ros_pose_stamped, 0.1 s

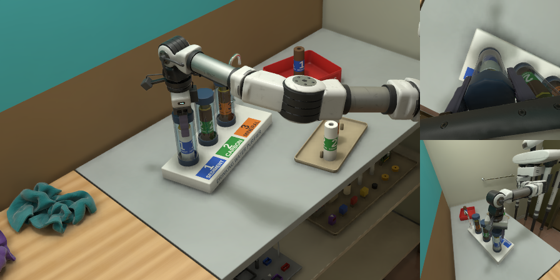R 794 348 1012, 0 0 -100, 79 -62 0, 58. Base. Camera -279 1194 1949, 61 -53 -59, -70 -71 -8
pose: {position: {x: 0.7935, y: 0.3481, z: 1.0124}, orientation: {x: 0.900, y: 0.437, z: 0.000, w: 0.002}}
gripper: {position: 0.0578}
base: {forward: 0.0000, left: 0.0000, turn_left: 0.000}

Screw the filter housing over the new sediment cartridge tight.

pose: {position: {x: 0.7940, y: 0.3491, z: 1.0127}, orientation: {x: 0.978, y: 0.209, z: 0.004, w: 0.002}}
gripper: {position: 0.0483}
base: {forward: -0.0002, left: 0.0000, turn_left: 0.000}
